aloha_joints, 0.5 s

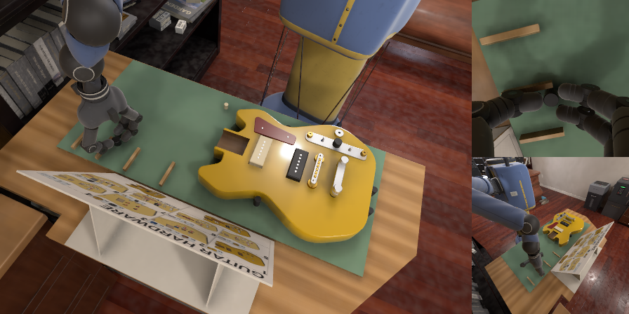R joints 116 25 -129 80 -67 27 -33, 916 -229 21, 0 0 -100, -100 8 0, 17, tips 0 -20 159, 15 19 161, -15 18 160. Torso joints 551. Base. Camera 1154 244 716, -47 -24 -85, -56 82 8
[2.025, 0.431, -2.252, 1.395, -1.168, 0.476, -0.569, 0.11, 0.000, -0.020, 0.159, 0.015, 0.019, 0.161, -0.015, 0.018, 0.160, 0.551, 0.000, 0.000, 0.000]

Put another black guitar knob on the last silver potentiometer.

[2.019, 0.434, -2.244, 1.394, -1.172, 0.469, -0.571, 0.05, 0.000, -0.015, 0.158, 0.015, 0.013, 0.160, -0.015, 0.013, 0.160, 0.553, 0.000, 0.000, 0.000]
